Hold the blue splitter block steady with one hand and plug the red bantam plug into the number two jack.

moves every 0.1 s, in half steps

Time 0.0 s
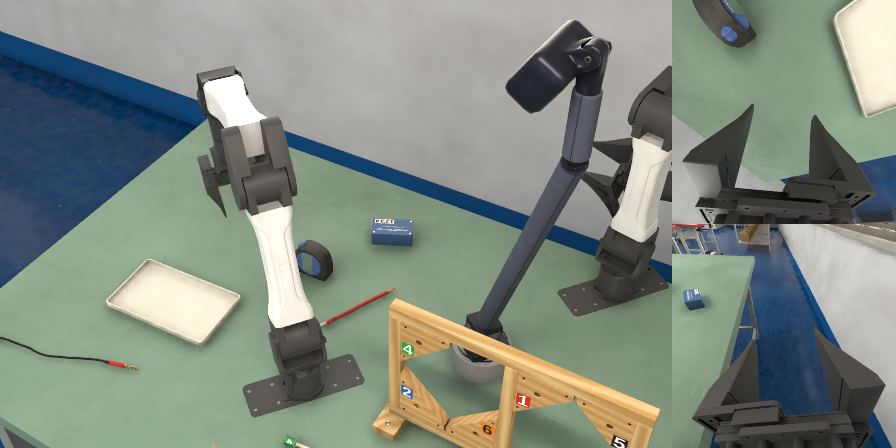C542 R612763593425524561556475579075 L448765562500600500406500466075

hold
R494500499504496499500 L496502495500498500500
R486498498511492494500 L489504486503494500495
R475498497520486489500 L476508470507488502500
R463496496527482486500 L461510452509480505494
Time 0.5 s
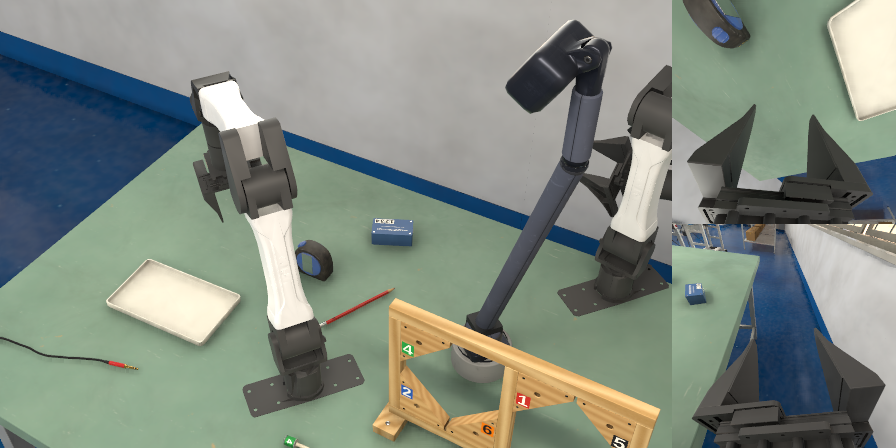C542 R608763592422523558550466580075 L445767558499600502408500462064

R457496494533478487500 L448514434512474506500
R457498491534476485500 L439518421516468508495
R458498490534476485500 L433520410516464510500
R457498491533476484500 L428522404516462510495
R457498491533476484500 L430522402516464510500
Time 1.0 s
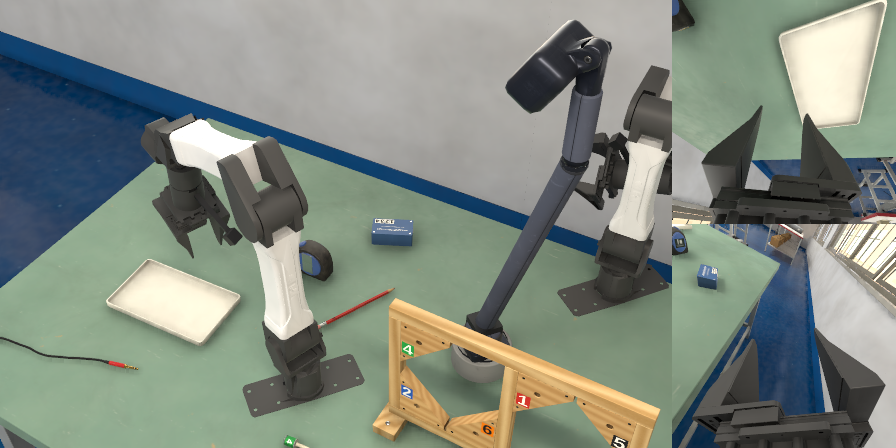C542 R598762590414519548529440575075 L429771539489599513422500438054

R457498491536476484500 L431520401514464512494
R456498489536476484500 L431522401513462513500
R454498488536476484500 L430524405514462514495
R454498488534476485500 L430526405512464516500
R457498488533476484500 L429524408512464516495
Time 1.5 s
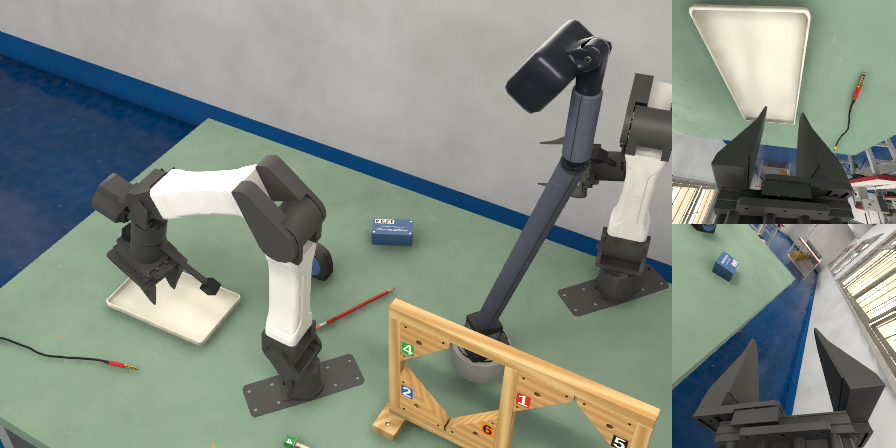C542 R588762588409519536506419558075 L413776517473595518444500417038

R457500488533476484500 L428522407510464515500
R457502488533476484500 L429518408510464515497
R457502488533476484500 L434518414507468515500
R459502487533476484500 L445520428506472513500
R459504487533476484500 L457524450505480509500
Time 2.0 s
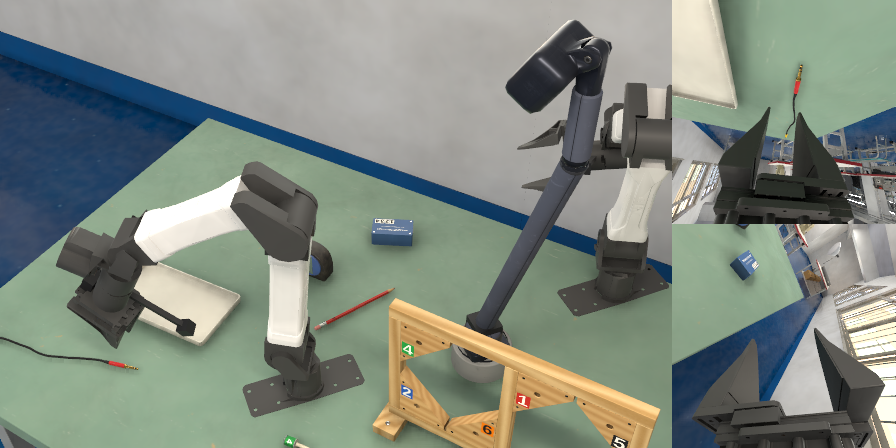C542 R578762585405523523486407534075 L398781497457589514468500405035

R457506488535476483500 L469524468502488506500
R457506488535476483500 L480522485502494503500
R456506487535476483500 L489516496
R458506485536476484500 L493510501
R458506485536476484500
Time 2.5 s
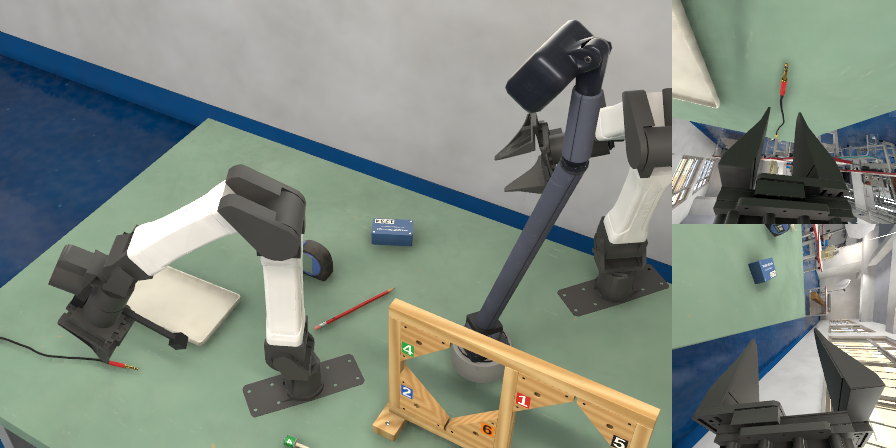C542 R568764581406531512469405502075 L394785494455588513472500404035

R460506486535476483500
R462508487533476484500
R459510487535476483500
R459510487535476483500
R459510487536476484500
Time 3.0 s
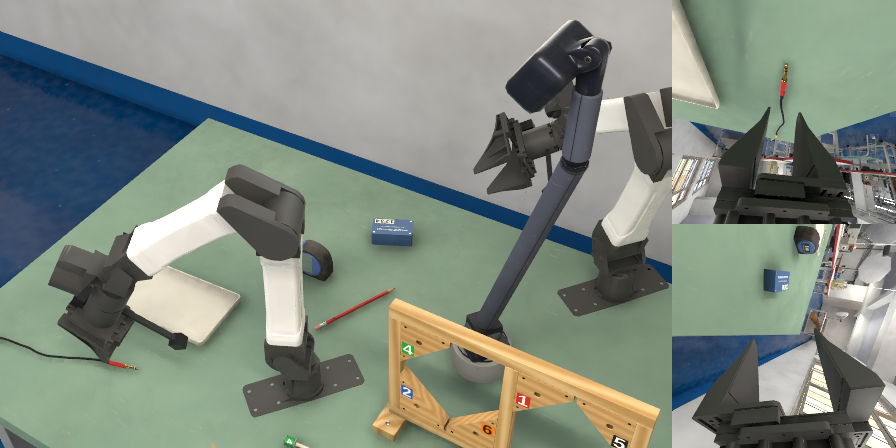C542 R559765578409541504460414470075 L394785494455588513471500404035

R460512486534476485500
R460512486533476484500
R462512487535476483500
R463512489535476483500
R463514486533476484500
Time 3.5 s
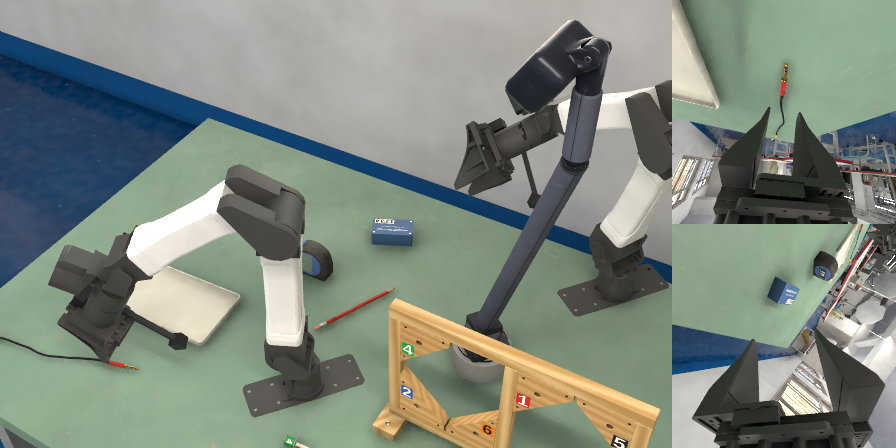C542 R550768575415553499458431440075 L394785494455588513472500404035

R463516486533476484500
R463516486535476483500
R464516487535476483500
R464516487533476484500
R463518489533476484500
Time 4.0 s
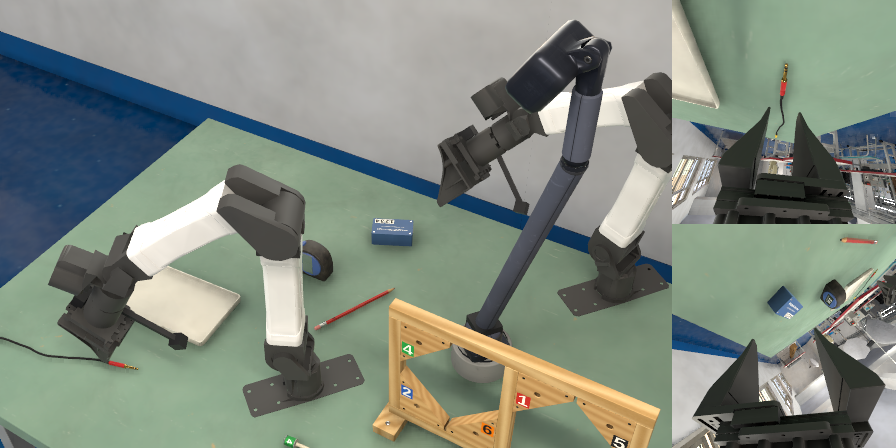C542 R541772572423563499465456417075 L394785494455588513472500404035

R464522490535476483500
R465524492535476483500
R467526491535476483500
R468528492533476484500
R469530497533476484500
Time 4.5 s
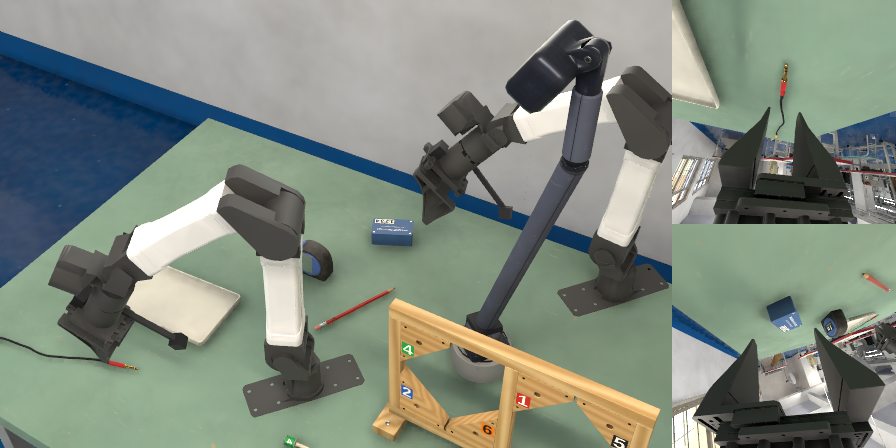C542 R533778570432573504478485404075 L394785494455588513472500404035

R473528498530478486500
R479522499524484488500
R487514500515490493500
hold
hold
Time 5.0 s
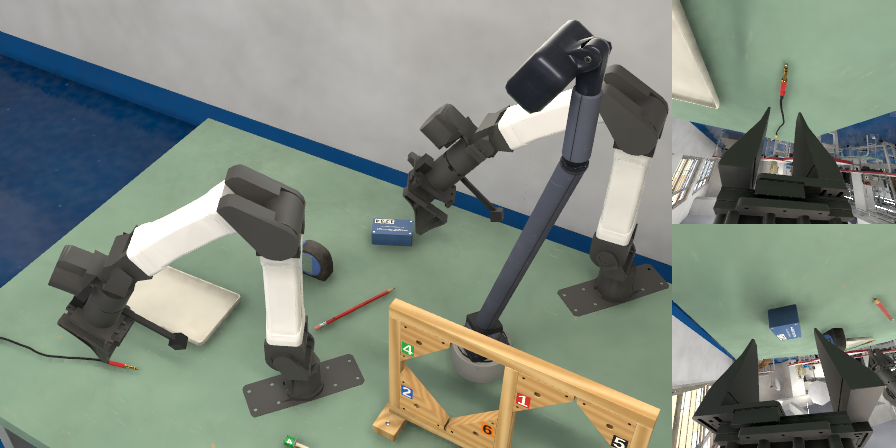C542 R530781570436577507488499401075 L394785494455588513472500404035

R498500501
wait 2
L500502503500500500495
R494506502501498502500 L498508504500498500500
R487514503501498502496 L495516504500494497493
R480526503500496503500 L491528505502492496500
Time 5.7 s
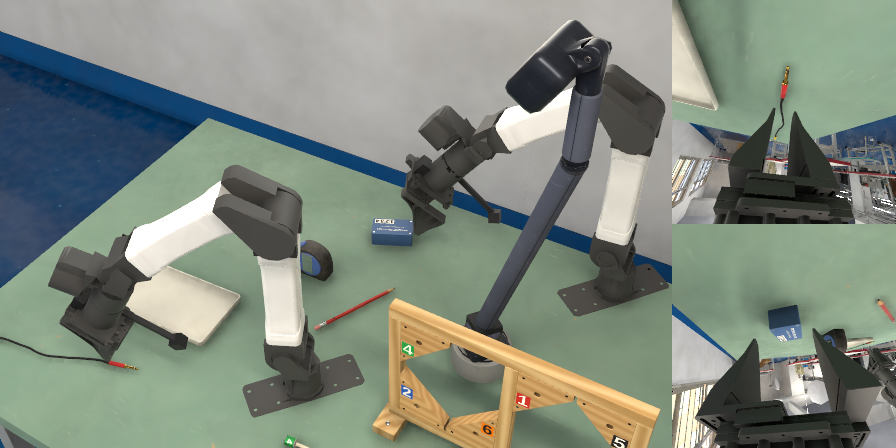C542 R528783570436576507488499401071 L394787495456589513473501404023

R477534503498496501496 L489536506502490496500
R480538501498496501500 L492536506500490497500
R486536501 L495530504
R488528502 L498522501
R491520502 L500516500
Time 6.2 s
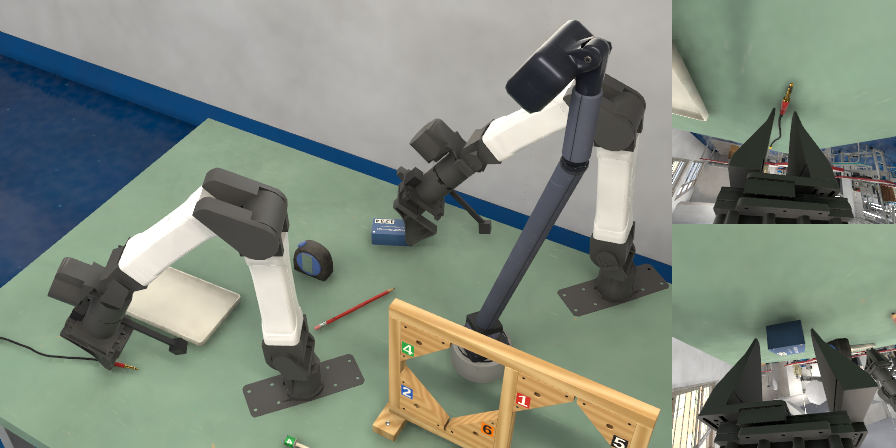C542 R525791570435576505490499400067 L392794496457590511478502402023

R494512499 L499508498
hold
hold
R500500500500500500460 L498502501500498500477
R500502500500500500460
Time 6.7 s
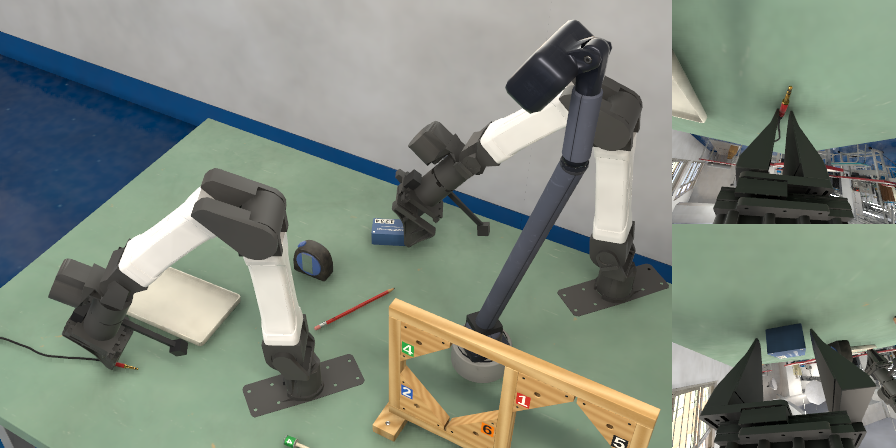C542 R524792570435576505490499400053 L392794496457590510479501402007

R500502500500500500460
R500500500500500500460
R500500500500500500490
R500502500500500500490
R500502500500500500490
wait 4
R509512495498500494500 L499492506502500499500
R521524491496500488500 L498482514502502499500
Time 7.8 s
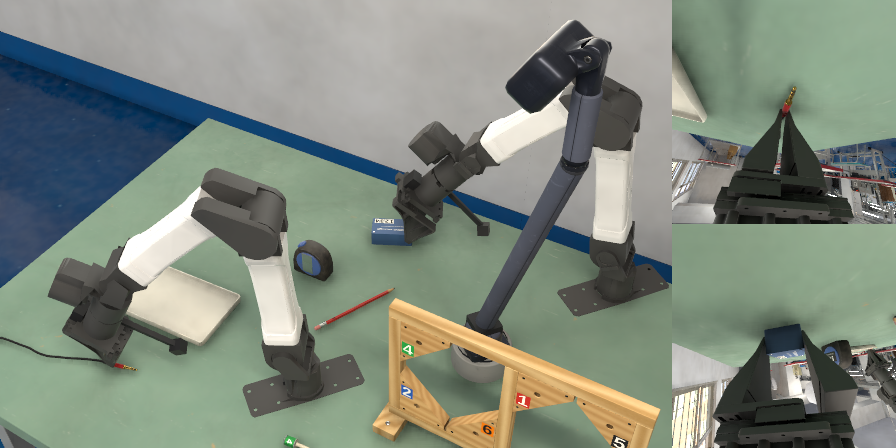C542 R524792570435576505490499400044 L392793496457590511478501402006

R534534485493502482500 L496466537504508499500
R548544480491502476500 L492456560507516499500
R561554474488502469500 L493452585510522497500
R572562471486502463500 L498454604510524497500
R573560470486502463500 L504462617512526496500
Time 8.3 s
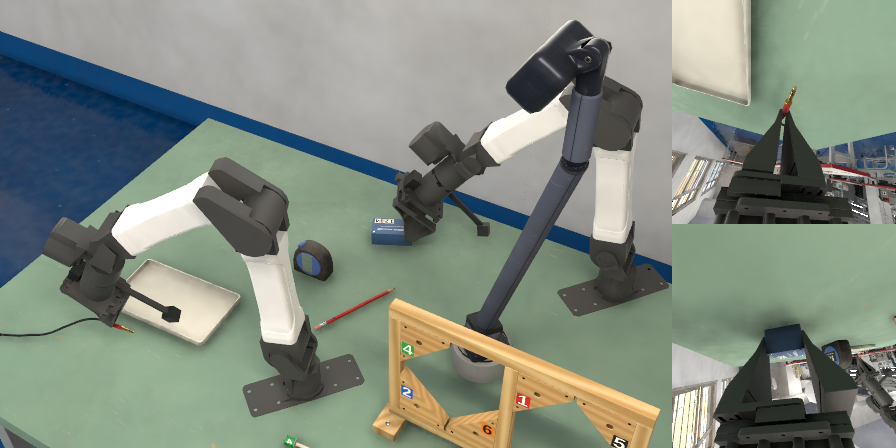C542 R525794570437577505490498400044 L391784513461589522464508407006

L510468622511526494500
L519476626511524494500
L524480627509524495500
L530484624508524494500
L535486621508524494500
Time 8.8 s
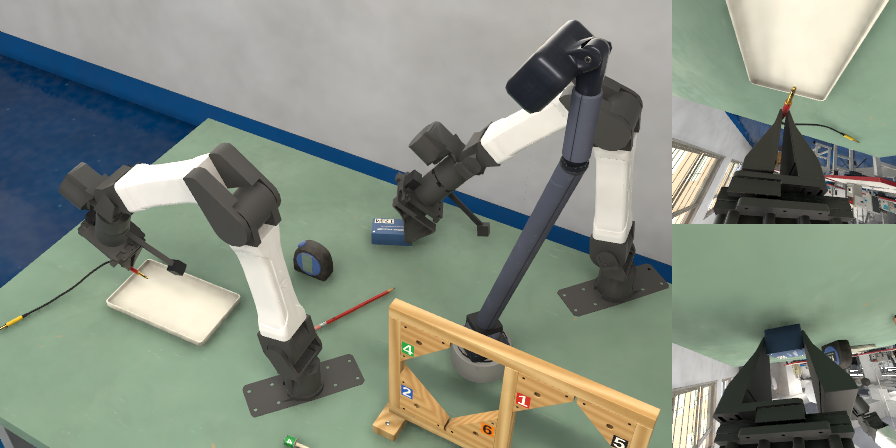C542 R526794570437578504490498400044 L396778542471589536447516417006

L542490620509524493500
L549492617509524493500
L559494612508524494500
L568496604507524492500
L579496599507524492500
